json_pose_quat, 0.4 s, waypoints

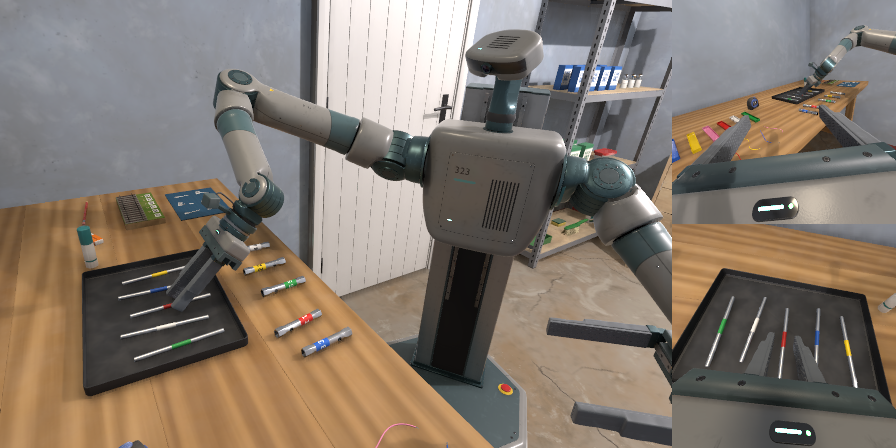R 613 -509 21, 58 -41 -71, -58 -81 0, 36. L 643 147 151, 15 -99 -7, -99 -15 5, 128. Camera 1106 14 509, -84 -33 -43, -39 92 4
{"right": {"position": [0.613, -0.509, 0.021], "rotation": [0.116, 0.880, -0.282, 0.365], "gripper": 0.036}, "left": {"position": [0.643, 0.147, 0.151], "rotation": [0.458, 0.568, -0.462, 0.505], "gripper": 0.128}}

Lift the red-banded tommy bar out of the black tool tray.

{"right": {"position": [0.613, -0.509, 0.019], "gripper": 0.000}, "left": {"rotation": [0.458, 0.567, -0.462, 0.505]}}
